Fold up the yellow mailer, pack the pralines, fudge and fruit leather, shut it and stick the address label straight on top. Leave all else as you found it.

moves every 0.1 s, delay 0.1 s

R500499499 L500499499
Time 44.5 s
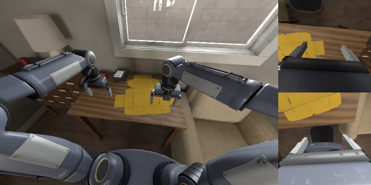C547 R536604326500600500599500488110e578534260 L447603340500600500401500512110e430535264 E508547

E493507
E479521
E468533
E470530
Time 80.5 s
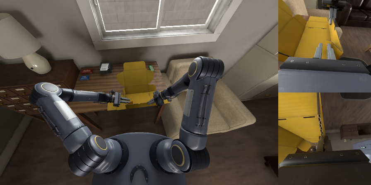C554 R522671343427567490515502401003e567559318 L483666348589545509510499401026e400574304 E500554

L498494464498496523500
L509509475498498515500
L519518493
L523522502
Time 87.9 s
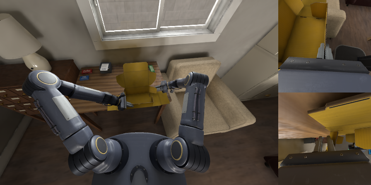C554 R538677384412547508491500400013e579588331 L491672338574567510513500401003e407570309 E500554

R481494469500495507500e500494498
R472494479500496508500 L499499501
R466495489500498509500
R466497499500499508500
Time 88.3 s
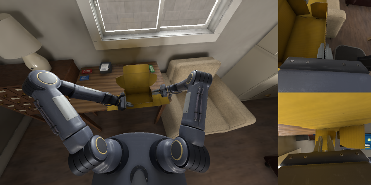C554 R529675373407538503497500400013e579587331 L491672339574567510514500401003e407570308 E500554

R470498505501500506500
R475500510501501504500
R481503511500502502500
R488503509
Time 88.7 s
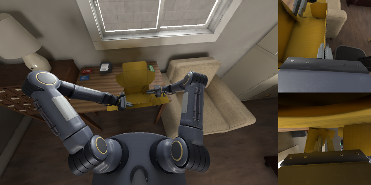C554 R517675376405530503496500400014e576591333 L491672339573567511515500401003e406570308 E500554

R494501504
R506496495500499499500
R518492486500498499500
R531489487500496501500
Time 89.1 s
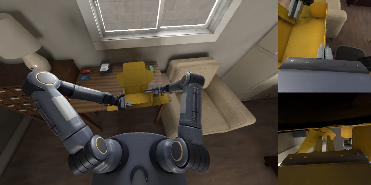C554 R517675376405530503497500400013e577590332 L491672339573567511515500401003e406570308 E500554

R537486493500495505500
R532476498500493508500
R519466500500492509500e506501498
R497461502500491508500
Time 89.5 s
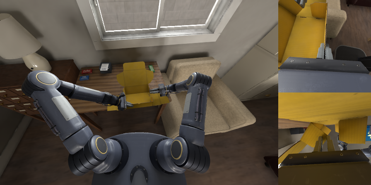C554 R530667374403522495505500400014e582590330 L491672339574567511515500401003e406570308 E500554

R480464502499492507500
R482476501500495505500
R493492500500498502500
hold
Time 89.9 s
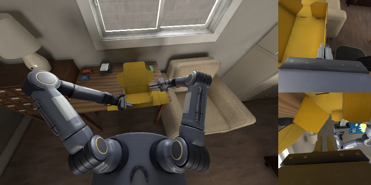C554 R525655375402514486514500401014e580588331 L491672339574567511515500401003e407570308 E500554

R500499499
hold
R496501503500500500540
R490505511500500500540
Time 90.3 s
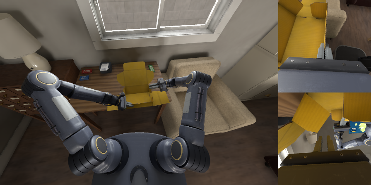C554 R525655375402514486515500401014e579588331 L491672339574567511515500401003e407570308 E500554

R488509512500500500540
R493511506500500500540
R499511500500500500540
R501510497501501500528
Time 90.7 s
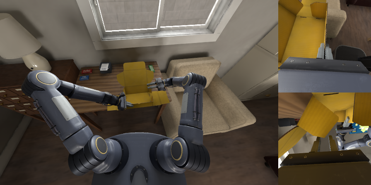C554 R521659379402514485515499401039e577594333 L491672339574567511515500401003e407570308 E500554

R501508494
R501504490500500500500
R502501488
R502501487
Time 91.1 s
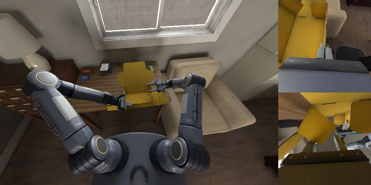C554 R521662376402514486514500401060e578594333 L491672339574567511515500401003e407570308 E500554

R502502486
R502503486
R502504486
R502505487
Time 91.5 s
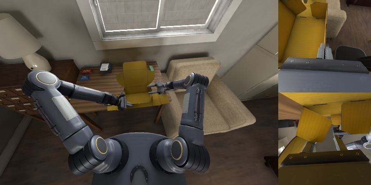C554 R522662371402514486514501401060e580591332 L491672339574567511515500401003e407570308 E500554

R502506487
R502507487
R501508488
R500510489
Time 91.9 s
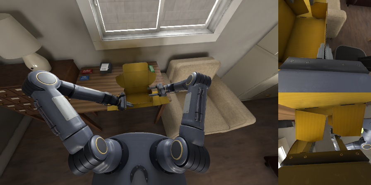C554 R523663366402514486514501401059e581590331 L491672339574567511515500401003e406570308 E500554

R500510492
R499509494
R496509494
R492509494
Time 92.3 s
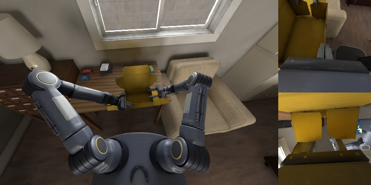C554 R523664364402513486514501401058e582590331 L491672339574567511515500401003e407570309 E500554

R490510495
R488510495e491504504
R490509495
hold
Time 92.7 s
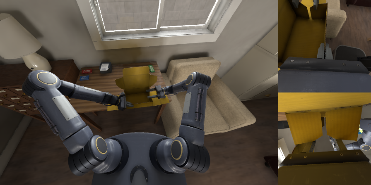C554 R519665363402513485515500401059e579590332 L491672339574567511515499401003e407570309 E500554

R498508498
hold
hold
L500499499501501500511
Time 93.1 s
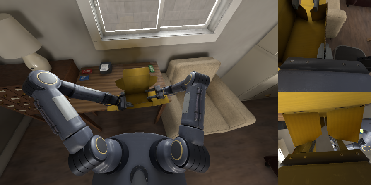C554 R518665363402513486515500401060e579590332 L491672339574567511515499401003e407570309 E500554

hold
R499508498
hold
hold
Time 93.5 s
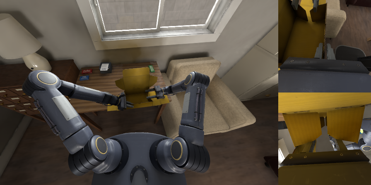C554 R518665363402513486515500401060e579590332 L491672339574567510514500401014e407570309 E500554

hold
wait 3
L484485498500500500534
R500509498 L469472495501500500500
L462471492508501499500
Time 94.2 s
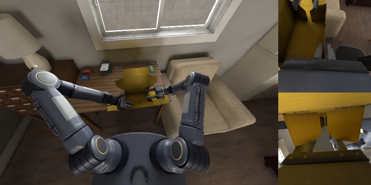C554 R518665363402513486515500401060e579590332 L486668339574567511514500401014e406563302 E500554

L462478490516503498500
L464487489523505496500e458509452
L468493488528506495500
L470496488530506495500
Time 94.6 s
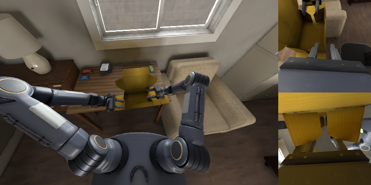C554 R518665363402513485515500401060e579590332 L471659334577559524510526404048e391565282 E500554

L470497488530505496500
L471501488530504498500
L472505488531503500500
L474510489531501503500
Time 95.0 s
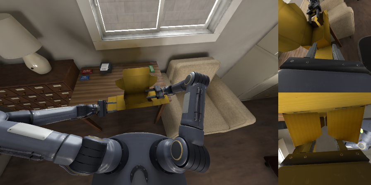C554 R518665363402513485515500401060e579590332 L458659329581541541505566425048e376581259 E500554

L475514489530499506500
L477518489529497508500
L479521489529495509500
L480529491528494509500
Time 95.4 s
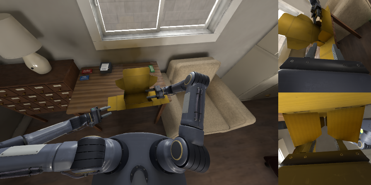C554 R518665363402513485515500401060e579590332 L447666324577526558499592461048e373603235 E500554

L483536494526495508500
L490545500517496505500
L497551507507497501500
L502550514502498499500
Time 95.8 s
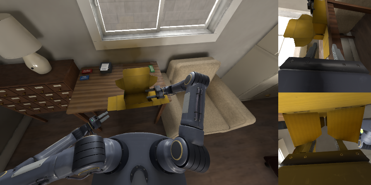C554 R518665363402513486515500401060e579590333 L441683323570512570491599491048e377631225 E500554

L503540519501498499500
L503519524
L503498526
L502479518
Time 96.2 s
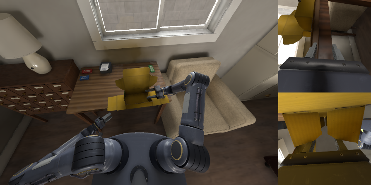C554 R518665363402513486515500401060e579590332 L442696332569510572493599493048e378642233 E500554

L502466507499501500500
L507457501499504500500
L514452502500508501500
R500509497 L522453504500515501500
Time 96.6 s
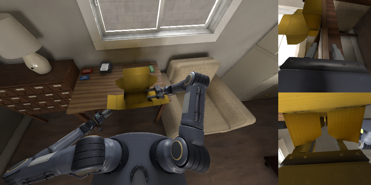C554 R518665364402513486515501401062e579590332 L444681335572511569492599492047e374629237 E500554

L529456506499522502500
L535462508498527503500
L539470509498529504500
L541480510498525506500
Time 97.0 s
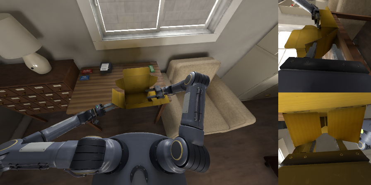C554 R518665363402513486514501401059e579590332 L455665338588515545486599493048e370613256 E500554

L541487510497520510500e516470559
L537495509496513518500e523456552
L530502507495507527500e534436547
L522507504494503534500e549421542
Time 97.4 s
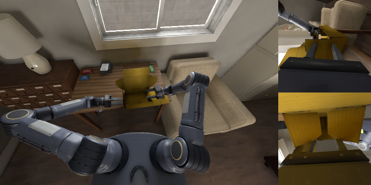C554 R518665363402513486514501401059e579590332 L473660343592537514464593494048e381589288 E500554

L514510503494501537500e561423536
L510511502494501536500e565437530
L508511502493501534500e567452527
L506512501490502533500e567468528
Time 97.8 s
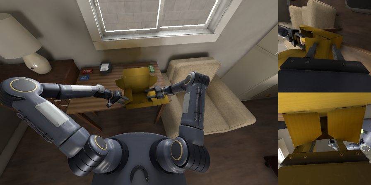C554 R518665363402513486514501401059e579590332 L479664344561579506422561487048e408561301 E500554

L505516501487503534500e570481531
R501508497 L503521500484504531500
R501506497 L501527499480505527500
L497531498479504519500
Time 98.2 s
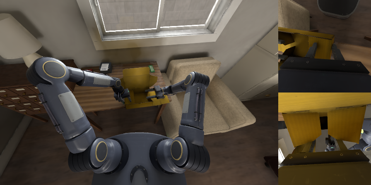C554 R518665363402513486514501401061e579590332 L480669345518597486403516484048e434558315 E500554

R501505497 L491530496482503509500
L487526495487501503500
L487521495
L493514497498500500500
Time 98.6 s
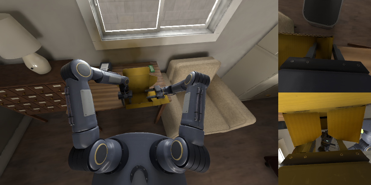C554 R518665363402514486514501401060e579589331 L476680344505593464401500485048e438569323 E500554

L496508497
L496507497498500500500
hold
L497505496497500500460
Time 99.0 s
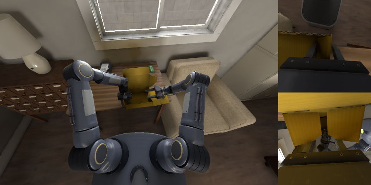C554 R518665363402514486514500401060e579589332 L475682344505594465401500486048e438569324 E500554

L497505496497499499460
L497505496497499499460
L497505496496500500460
hold
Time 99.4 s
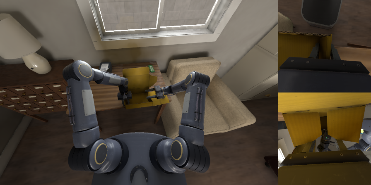C554 R518665363402513486514500401059e579589332 L476682344505594466401500486021e438569324 E500554

L496505496496499500500
hold
hold
hold
